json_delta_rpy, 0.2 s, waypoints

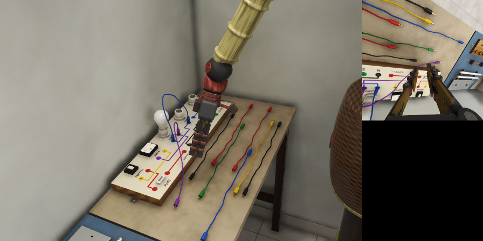R 597 176 137, 16 36 -92, -36 89 28, 25. Base. Camera 145 1004 878, 43 -71 -55, -88 -46 -9

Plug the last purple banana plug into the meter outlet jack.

{"arm": {"position": {"x": 3.0, "y": 40.2, "z": -6.1}, "rotation": {"roll": -7.0, "pitch": -2.2, "yaw": 23.2}}, "base": {"forward": 0.1, "left": 0.0, "turn_left": 0.0}}
